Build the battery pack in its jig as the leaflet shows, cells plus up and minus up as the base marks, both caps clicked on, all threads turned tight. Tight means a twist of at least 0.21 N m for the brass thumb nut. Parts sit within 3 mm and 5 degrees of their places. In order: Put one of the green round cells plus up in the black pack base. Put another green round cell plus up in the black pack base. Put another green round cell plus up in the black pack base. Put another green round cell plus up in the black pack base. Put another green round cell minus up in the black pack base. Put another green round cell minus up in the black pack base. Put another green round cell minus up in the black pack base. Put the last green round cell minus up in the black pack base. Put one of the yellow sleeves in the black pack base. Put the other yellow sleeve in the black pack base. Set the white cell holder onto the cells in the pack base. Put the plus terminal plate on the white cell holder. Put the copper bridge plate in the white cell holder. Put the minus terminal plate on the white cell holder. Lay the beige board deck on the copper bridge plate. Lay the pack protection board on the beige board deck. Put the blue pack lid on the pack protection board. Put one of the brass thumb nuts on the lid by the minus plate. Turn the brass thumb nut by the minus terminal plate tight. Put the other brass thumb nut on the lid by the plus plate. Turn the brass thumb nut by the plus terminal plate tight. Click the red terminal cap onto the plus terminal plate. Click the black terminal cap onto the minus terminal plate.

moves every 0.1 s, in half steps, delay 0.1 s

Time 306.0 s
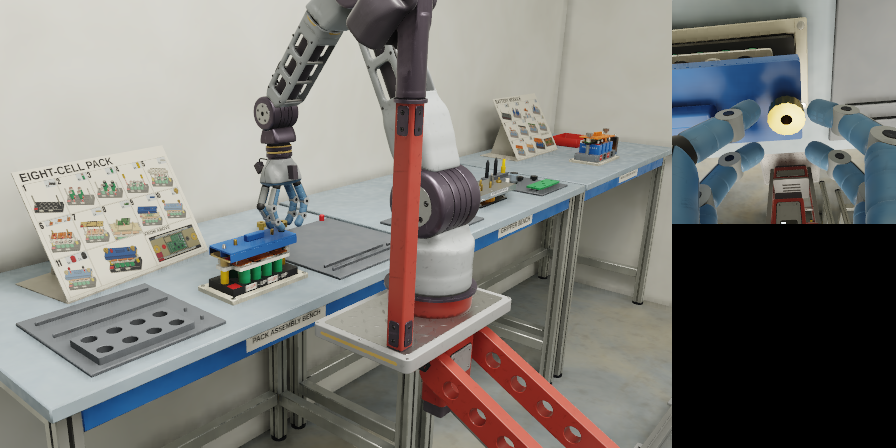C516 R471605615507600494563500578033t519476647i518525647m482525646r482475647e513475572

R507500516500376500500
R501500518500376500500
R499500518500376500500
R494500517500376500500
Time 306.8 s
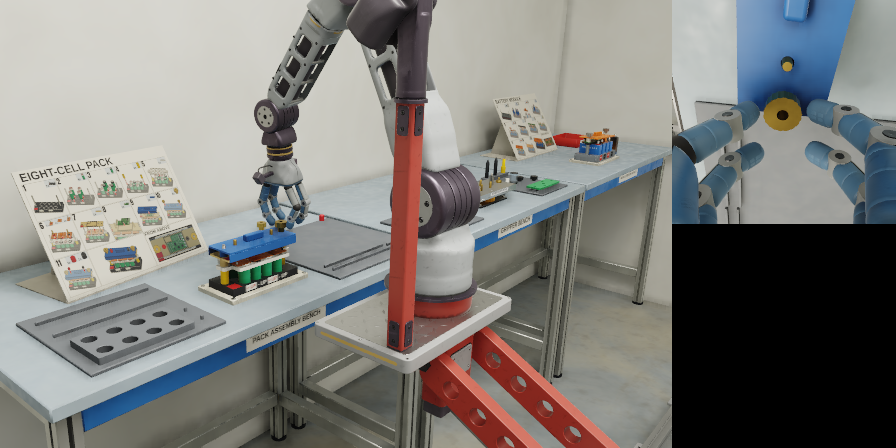C516 R470605622505599509411500546035t518475647i518525647m482525646r482475647e514475571

R484500501500384500500
R483500500499386501500
R484500496500388500500
R486500494500390500500
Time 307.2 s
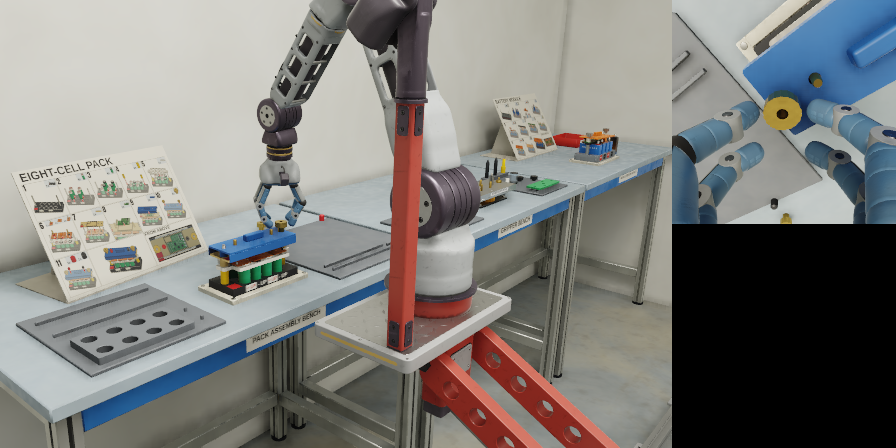C516 R466605622496599510406500466035t518475647i518525647m482525646r482475647e515474570

R487500490500392500500
R490500490499394501500
R493500487500398500500t500503500i500497500m500498500r500503500
R496500487500410500500t500507500i500493500m500494500r500506500
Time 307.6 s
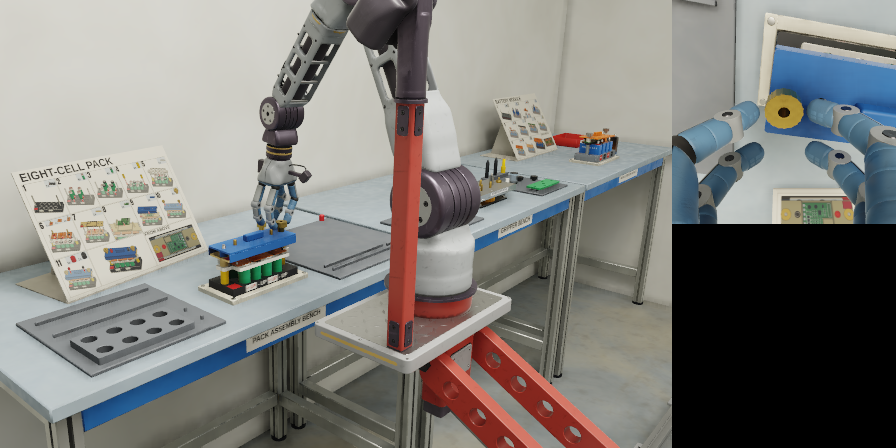C516 R464605620490599505456500410034t518475647i518525647m482525646r482475647e515474571

R496500490500432500500t500510500i500490500m500491500r500510500
R499500496500464500500t500511500i500489500m500489500r500511500
R500500500500488500500t500505498i500491497m500493498r500507497
R500500500t500515493i500475488m500481491r500520490
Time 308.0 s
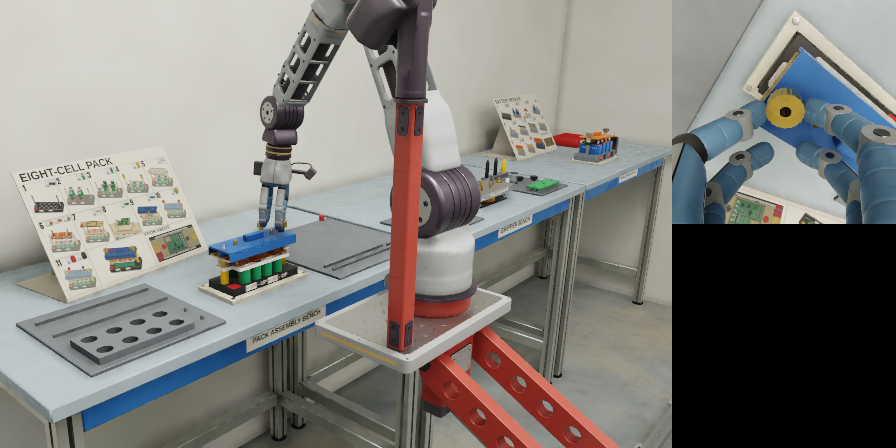C516 R463605619490599501495501400023t518482648i518521648m482515647r482485647e515474571

Rt500524486i500462477m500471481r500530481
R501500501500510500500t500526486i500460476m500472482r500528482
R503500506500534500500t500529485i500458475m500474484r500525485
R504500510500562500500m500475485
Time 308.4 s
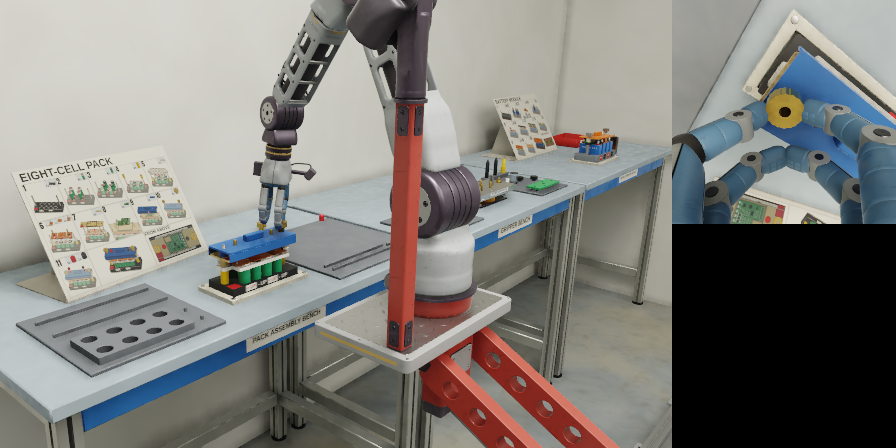C516 R463605619489599501490500401020t518483646i518519646m482506641r482496640e515475571

R507500513499588499500
R511500511499602499500i500458475
R514500511501608499500
R516498507501608499500
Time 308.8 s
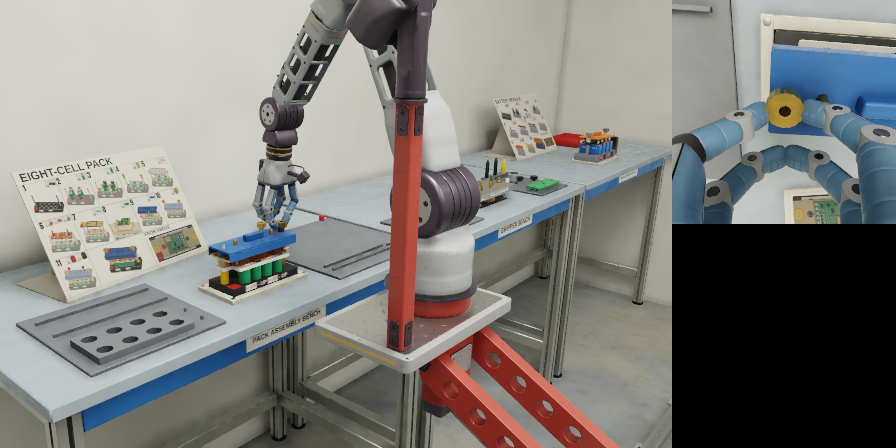C516 R464605622492599507433500425019t518483646i518518646m482506641r482496641e515474571

R516498504500610500500
R518500501499610499500
R516500499499600499500
R513498496500588497500
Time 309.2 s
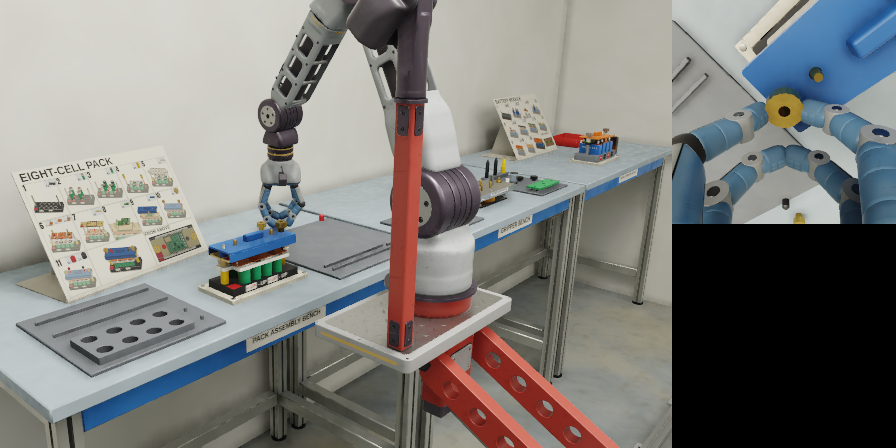C516 R468605623499599510400500492019t518483646i518518646m482506641r482496641e515474571

R511498494501580499500
R510500493500580500500
R509498492500580500500
R507498490500576500500
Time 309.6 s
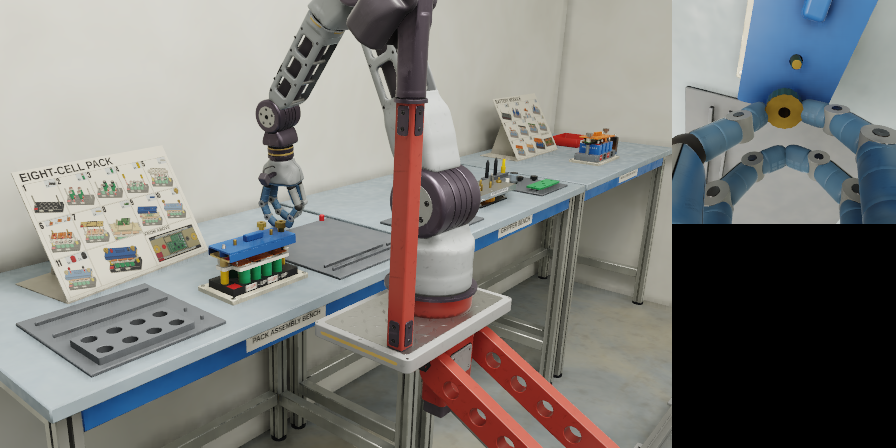C516 R470605622505599509412500548019t517483646i518518646m482506641r482496641e514475571

R504500493500556500500
R503498494500538500500
R501498496500530500500
R501498496500528500500
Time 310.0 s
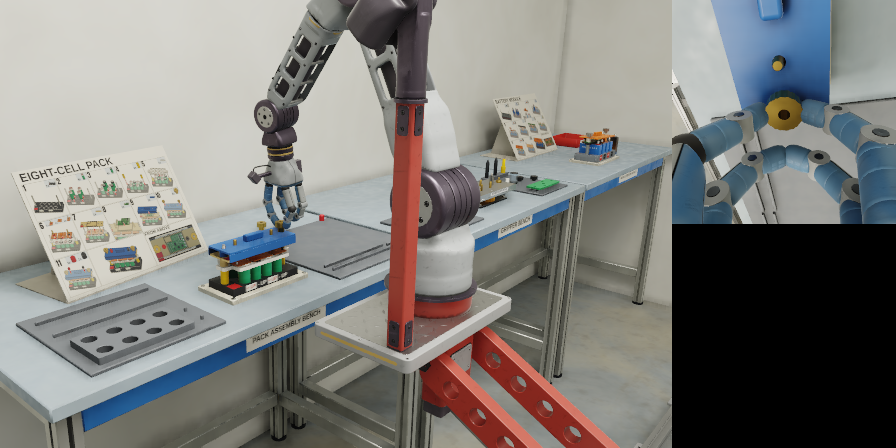C516 R471605621508599507434500576019t517483646i518518646m482506641r482496641e514475571

R501498496500528500500
R501500496500528500500
R500500497500526500500i499459476m500474484
R500498497500526500500t502529485i499459476
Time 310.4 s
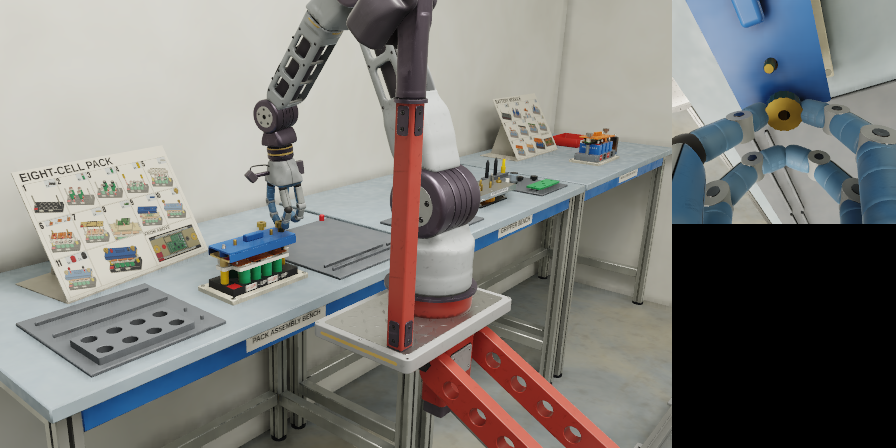C516 R472605620509599505450500587019t517483646i518518646m482506641r482496641e513475571

R500500500500492500500i499459476
Ri498459476
Ri498459476r500525484
R500500500500500500500i498459476
